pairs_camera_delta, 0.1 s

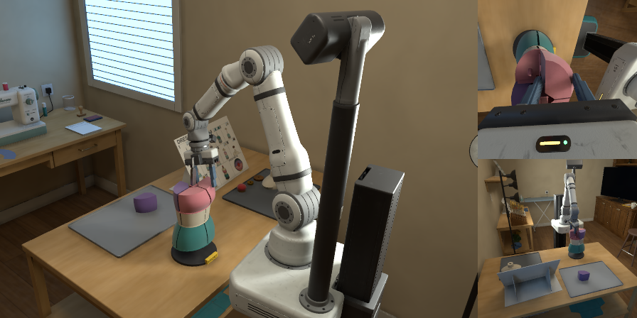R -117 86 1460, 13 97 19, 91 -5 -41, 54. Base. Camera 977, 4 -91 -42

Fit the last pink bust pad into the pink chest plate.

position x=+0 y=+0 z=+1 rotation rx=+0.1 ry=-0.3 rz=-0.1 grip=+25 | base forward=+0 left=+0 turn_left=+0.0
